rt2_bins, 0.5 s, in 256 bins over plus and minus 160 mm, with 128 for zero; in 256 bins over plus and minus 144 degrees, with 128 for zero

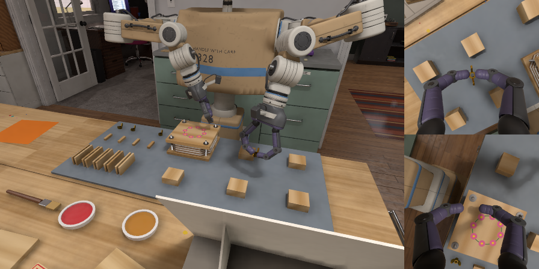R 319 27 96, -12 39 -91, 95 32 1, 26, tips 0 -22 130, 0 21 131. L 502 201 95, 32 -18 -93, -45 -89 1, 9, tips 0 14 130, 0 -11 130. Base. Camera 1066 228 482, -82 -26 -50, -30 95 0

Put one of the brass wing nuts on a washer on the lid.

0 133 31 129 124 126 148 202 128 128 128 128 128 128 85 49 133 126 124 107 255 128 127 127 128 128 128 128 128 128
